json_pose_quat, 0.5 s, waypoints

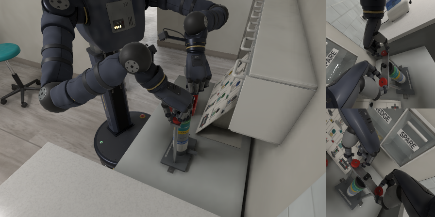R 601 -163 250, -1 0 -100, 77 63 -1, 10, tips 14 29 124, 15 65 125, 6 44 64, -10 41 57, -21 40 52. L 555 -50 252, 0 1 -100, -75 66 1, 10, tips 19 -30 124, 15 -66 125, 6 -44 66, -10 -40 58, -21 -40 53. Camera 865 -474 661, -53 51 -68, 69 72 0
{"right": {"position": [0.601, -0.163, 0.250], "rotation": [0.002, -0.427, -0.904, 0.004], "gripper": 0.010, "thumb": [0.014, 0.029, 0.124], "index": [0.015, 0.065, 0.125], "middle": [0.006, 0.044, 0.064], "ring": [-0.010, 0.041, 0.057], "little": [-0.021, 0.040, 0.052]}, "left": {"position": [0.555, -0.050, 0.252], "rotation": [0.004, -0.410, 0.912, 0.006], "gripper": 0.010, "thumb": [0.019, -0.030, 0.124], "index": [0.015, -0.066, 0.125], "middle": [0.006, -0.044, 0.066], "ring": [-0.010, -0.040, 0.058], "little": [-0.021, -0.040, 0.053]}}

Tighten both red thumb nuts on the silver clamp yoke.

{"right": {"position": [0.601, -0.163, 0.251], "rotation": [0.002, -0.555, -0.832, 0.001], "gripper": 0.000, "thumb": [0.015, 0.036, 0.122], "index": [0.016, 0.056, 0.123], "middle": [0.006, 0.045, 0.063], "ring": [-0.010, 0.043, 0.056], "little": [-0.022, 0.042, 0.051]}, "left": {"position": [0.555, -0.052, 0.253], "rotation": [0.001, -0.268, 0.963, -0.002], "gripper": 0.000, "thumb": [0.017, -0.037, 0.122], "index": [0.017, -0.056, 0.123], "middle": [0.006, -0.045, 0.063], "ring": [-0.010, -0.042, 0.056], "little": [-0.021, -0.042, 0.051]}}
